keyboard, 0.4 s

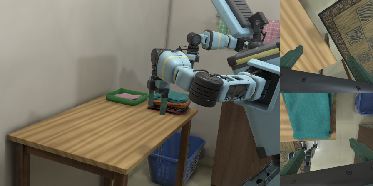R 329 442 2165, -1 100 0, 25 0 97, 110. L 105 448 1468, -1 100 0, 36 0 -93, 110. Base. Camera 1461, 2 26 97, 100 -8 0

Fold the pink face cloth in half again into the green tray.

B 1 0 0.0
